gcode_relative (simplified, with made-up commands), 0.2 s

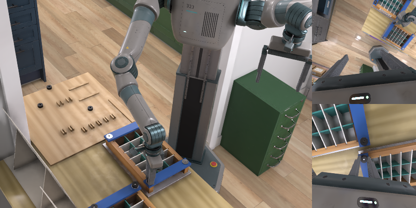R 730 -28 950, 0 0 -100, -83 -55 0, 25. L 576 360 1453, 0 0 -100, 0 -100 0, 128. Base. Camera 1837 225 2320, -74 -17 -65, -28 96 7

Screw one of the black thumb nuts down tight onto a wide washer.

T1 G91 G1 X0.0 Y0.0 Z0.0 A0.0 B0.0 C-1.9 S17.0
